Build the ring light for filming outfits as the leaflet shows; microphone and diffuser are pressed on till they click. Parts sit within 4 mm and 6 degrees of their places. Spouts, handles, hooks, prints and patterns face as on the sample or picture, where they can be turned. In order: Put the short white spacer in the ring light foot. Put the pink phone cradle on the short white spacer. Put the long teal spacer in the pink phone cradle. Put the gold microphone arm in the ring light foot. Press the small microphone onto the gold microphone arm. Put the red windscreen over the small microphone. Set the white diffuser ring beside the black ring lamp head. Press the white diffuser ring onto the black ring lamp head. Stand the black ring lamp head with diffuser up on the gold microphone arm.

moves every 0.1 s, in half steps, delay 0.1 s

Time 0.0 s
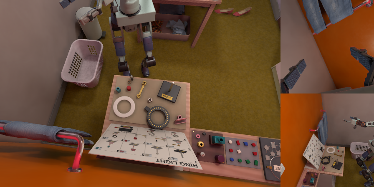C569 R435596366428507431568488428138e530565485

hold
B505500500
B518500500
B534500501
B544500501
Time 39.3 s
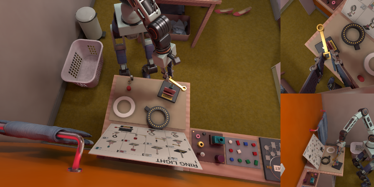C569 R536665336527594480440500420022e464561410

R536502487498468499500
R523512492498476499500
R508516496498484499500
R501512498500490500500
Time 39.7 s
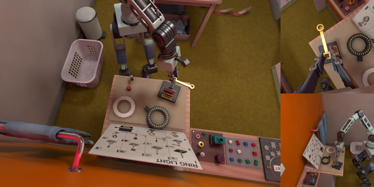C569 R543666334531594486458500409022e462567401

R500504500
hold
hold
R500512500
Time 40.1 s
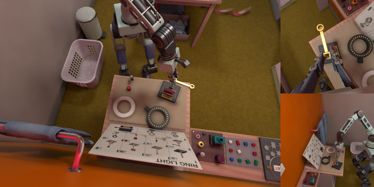C569 R543667334531594487461500408022e461569399

R500524500500502497500e494510491
R502524501e493510490
R499518502
R500522500
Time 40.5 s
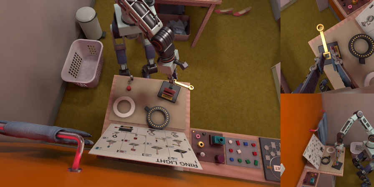C569 R543671334532594487460500408022e460570398

R500530500
R499540502
R499542502
R499536502
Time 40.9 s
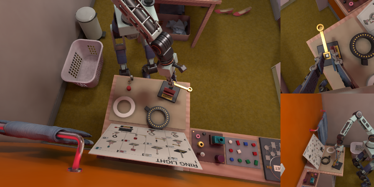C569 R543678334533594486460500408022e461572395

R499526502
R499512502
hold
hold
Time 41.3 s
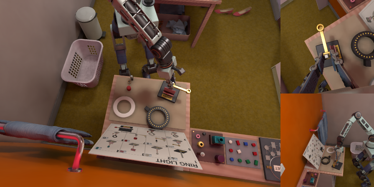C569 R543683334532594486460500408022e462574393

R499500502502500501512
hold
R499500502500500500500
hold
R497498500
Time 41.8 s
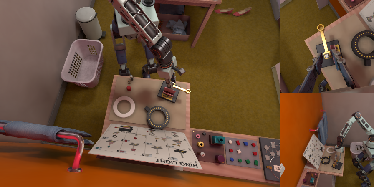C569 R543683334532594487460500408034e462574393

R483496507
R465494514
R444490524500504500500
R427490529498508499500
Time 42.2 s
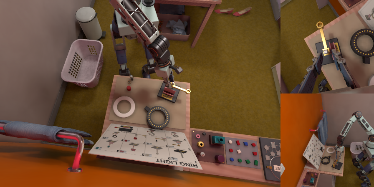C569 R539682336532594486460500408034e459572396

R414492534498512496500
R410498537498516496500e447480571
R407504537498516496500e452484571
R410508537498516496500e457486570
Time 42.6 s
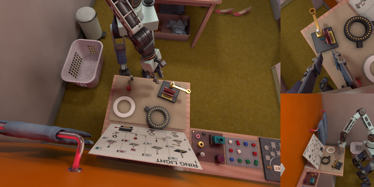C569 R522681343533593482452499412034e449567410

R411508535500518497500e461490568
R408510535500518497500
R408512535498518496500
R411516535498518496500
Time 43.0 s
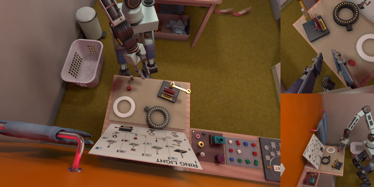C569 R502682350533591476441500419034e440564425

R419520531498516499500
R431526524498514499500
R456532513498510499500
R479532505500508497500
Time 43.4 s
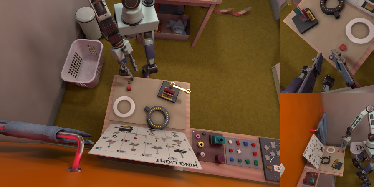C569 R484687357532590470432499427034e433565438

R496518499500504500500
hold
R500500500
hold
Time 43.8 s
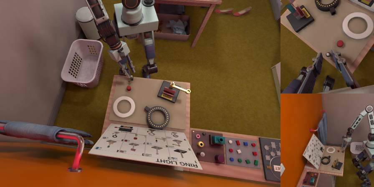C569 R482691358532589468429500429034e432566436

R501504498
R502520497502500501500
R505538496
R506542495502500501500
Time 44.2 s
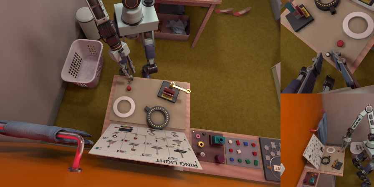C569 R482693357531590469429500429034e433566434

R505532496
R502518497
hold
hold
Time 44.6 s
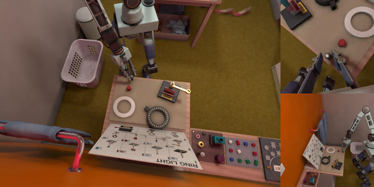C569 R483700356531590469430500429034e435568426

R500498500500500500475
hold
hold
hold
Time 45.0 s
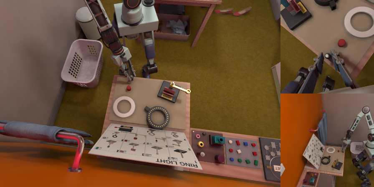C569 R483700356531590469429500429021e435568426

hold
hold
R500498500
R500482500
R501466498
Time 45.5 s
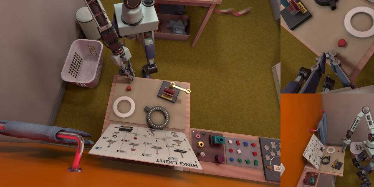C569 R483700356531590469430500429013e435568426

R508456489500502500500
R520452475500504500500
R540454457502506501500
R561458445502506501500
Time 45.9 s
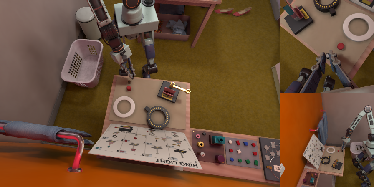C569 R485691354530590469428500430013e437565431

R576462441500506500500
R584462444497508500500
R584464452499508502500
R587464454500508500500
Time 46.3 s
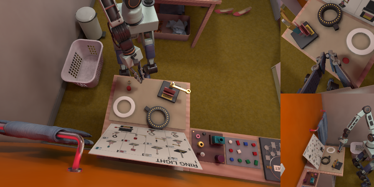C569 R500682342527591468425500434013e450561423

R589464458500508500500
R592466460497508500500e558496470
R594466464497508500500e555500471
R592468467500508500500e555502471
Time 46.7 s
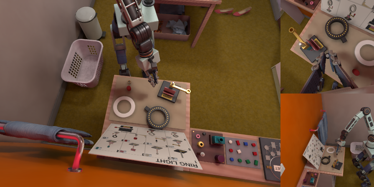C569 R520674333524591467421499439013e464559415

R594468471500508500500e555504471
R597470474500508500500
R599472478500508500500
R600476483499506502500
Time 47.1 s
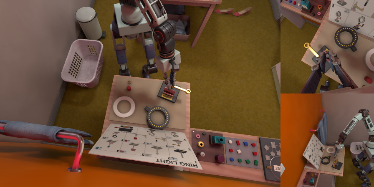C569 R541668326522591466417499444013e476560408

R596486492497506500500
R592494499498508499500
R564510504500506500500
R534520507
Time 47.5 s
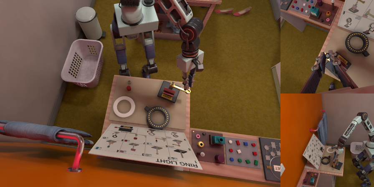C569 R561664324519592464414498449013e489563403

R511516505
hold
R500500500
hold
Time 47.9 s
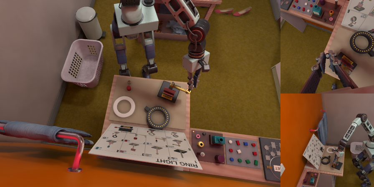C569 R566667325519592464414498449013e492564401

R500502500
R500512497498500499500
R500522497496502499500
R500524497
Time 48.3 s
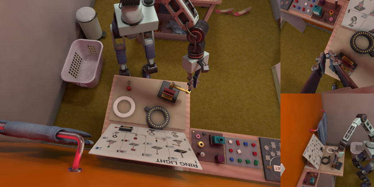C569 R566670325519591463413498450013e493565401

R500520500
R499520502
R500524500
R498528499
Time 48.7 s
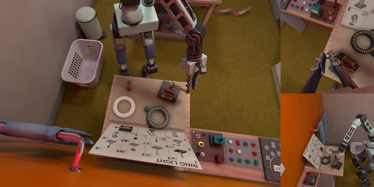C569 R566674325519591462413497450014e494565400

R500528500
R499534502e502512484
R497542500e501514481
R493540503e503514485
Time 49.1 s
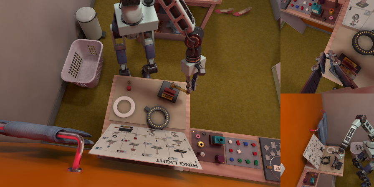C569 R567677324520590460413497450014e495567398

R492534504e501510488
R489518505e495506494
R490500503e490502497
R494492501e490500500
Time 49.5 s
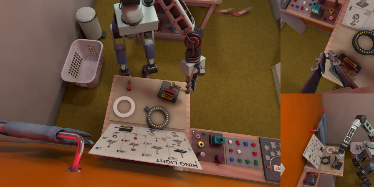C569 R566677324520590461414497450014e495567398

R497488500e494496501
R497490500e498496503
hold
hold
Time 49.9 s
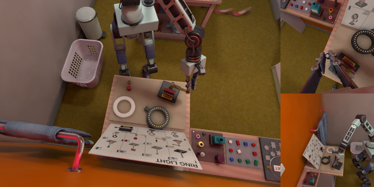C569 R566675325519591462413498450014e493566399

hold
R500498500
hold
R500498500
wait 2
R500498500500500500513
hold
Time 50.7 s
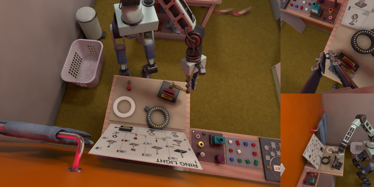C569 R566674324519591462413497450014e494566399

hold
hold
hold
hold
R496492509
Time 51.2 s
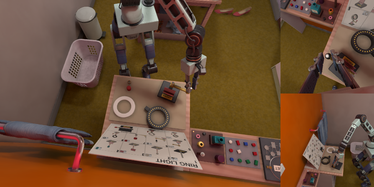C569 R566674324519591462413497450027e493566399

R489478522
R474466533
R457464536500504500500
R437476534500506500519
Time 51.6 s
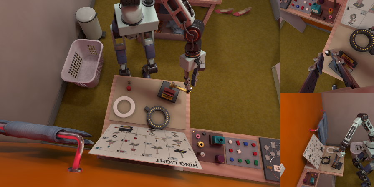C569 R563670329519591462413497450027e491562404

R413494529500508500500
R396510522501510498500
R390518517501510498500
R392524514500510500500
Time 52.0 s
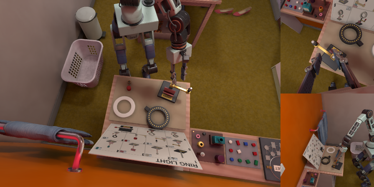C569 R546667335517590461411498455046e484555417

R395528513500510500500
R395530513502512501500
R393530512502512501500
R395534513500510500500
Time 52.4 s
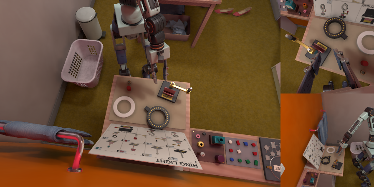C569 R522673338515590459407498462046e479553425

R396536512500510500500
R396540512500510500500
R400542510500510500500
R403548509500512500500
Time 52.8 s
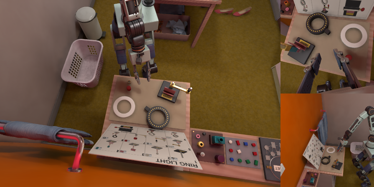C569 R500681340513590458405499469046e472553426

R408554508500512500500
R430556504500508500500
R457550499500506500500
R482534497
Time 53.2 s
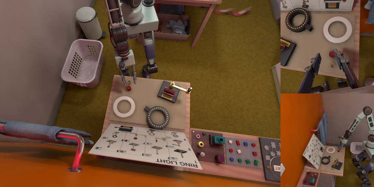C569 R481693341511590457403500476046e465557420

R494514498500502503500
hold
hold
hold
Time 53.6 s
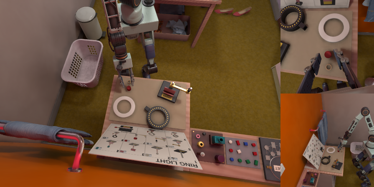C569 R478697341509590457402500478046e466558415

R501512498
R502528497500502500500
R503536495
R501536496
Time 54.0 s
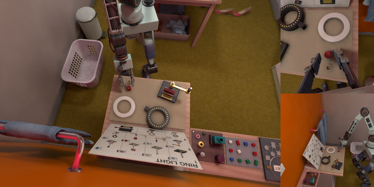C569 R479700341509590457402499478046e467559412

R501530496
R501522496e519512474
R501512498e516506484
Re506502495
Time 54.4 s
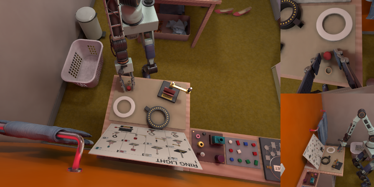C569 R479707340509590457402499479046e471563404

hold
R500500500500500500479
hold
hold
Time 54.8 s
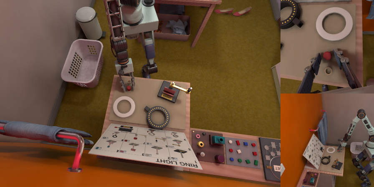C569 R479707340509590457402499479046e471563404

hold
hold
R500500500500500500495
R500498500
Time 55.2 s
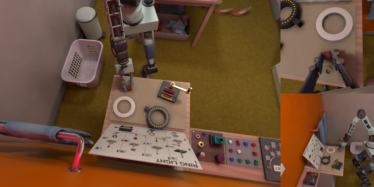C569 R479707340509590457402499479028e471563404

R500482500
R506464499
R524446497502496501500
R545436493502494501500
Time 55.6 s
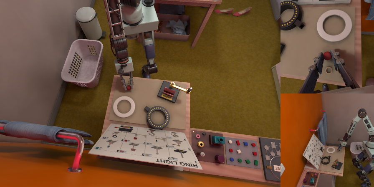C569 R479703340509590457402499479027e470561408

R565434488500492500500
R581440486500492500500
R586446485500492500500
R589450485500492500500
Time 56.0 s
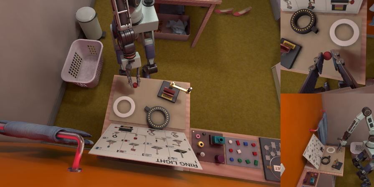C569 R492689337510590458403498474027e473556418

R590452483500492500500
R592454485500492500500
R592456485501492498500
R595456484501492498500
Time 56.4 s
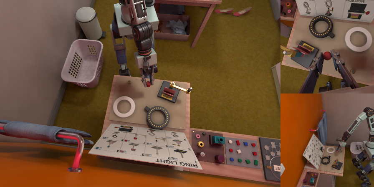C569 R512679334511590459405498468027e479554421

R595460484500492500500
R595462484500492500500
R595462484500492500500
R595462484500492500500
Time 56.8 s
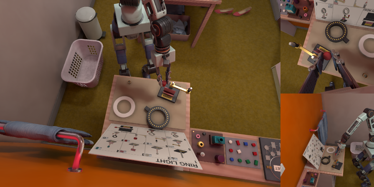C569 R532669331514591460407498463027e484554419

R598466484500492500500
R596470482498492499500
R592480485498492499500e526522460
R582492485500494500500
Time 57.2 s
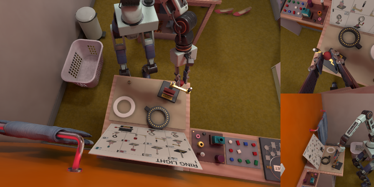C569 R553662328515591461409497458027e490557413

R557508489500496500500
R531520495498496499500
R508514499
hold
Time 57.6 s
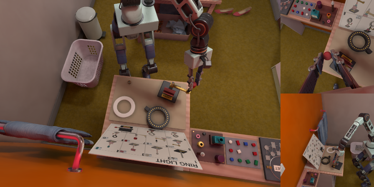C569 R566663325516591462411497455027e495562406

R500500500
hold
hold
hold
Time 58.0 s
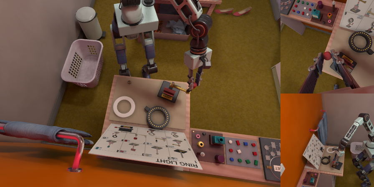C569 R567664325517591461411497454027e496562406

R498512496
R496522492503500500500
R497524493
R498520496
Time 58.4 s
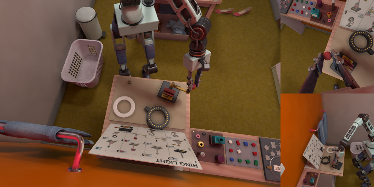C569 R566667324517591463411498454027e496563404

R499518502
R499520502
R500522500
R500520500
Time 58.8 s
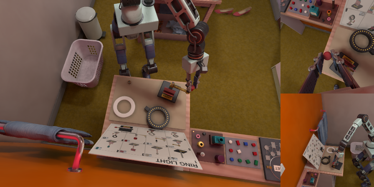C569 R566671324517591462411498454027e497564403

R500512500
hold
hold
R500502500500500500512
hold
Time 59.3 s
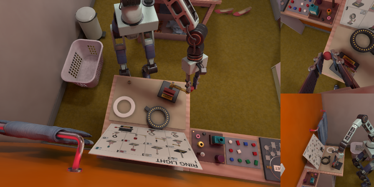C569 R566673324517591462411498454027e497565402

hold
R500500500
R497488505
R494468513
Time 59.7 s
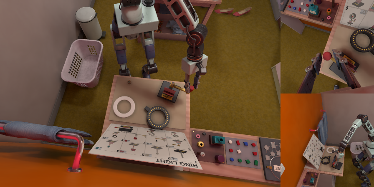C569 R566673324517591463411498454040e497565402

R487452518
R480448520500504500500
R460464511500508500504
R434492500500512500500
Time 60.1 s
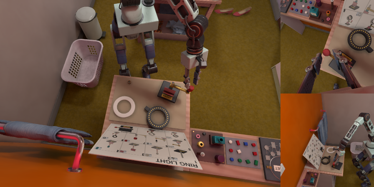C569 R563664328517591462411498455040e494560408

R410516488498516499500
R401532481498518499500
R400540478498518499500
R401544476500518500500
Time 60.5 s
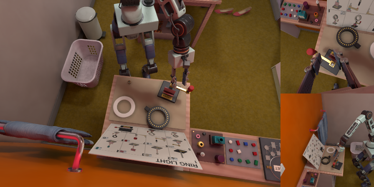C569 R546666326513590459406498465044e489557413

R400546478500518500500e479506488
R403548478497518500500e480508483
R401550476497520500500
R404548476498520499500
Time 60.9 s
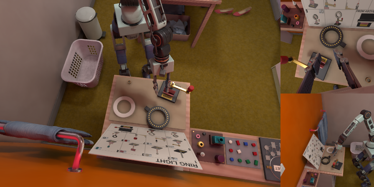C569 R524676321508590457402499478044e485558411

R406548477498518499500
R403550475497518500500
R406552477499518502500
R411552476500518500500
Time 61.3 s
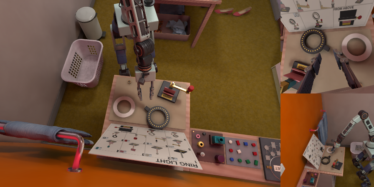C569 R503687315503589455400499492044e482561405

R427550478498516499500
R454544482497512500500
R481528489499508502500
R495512497
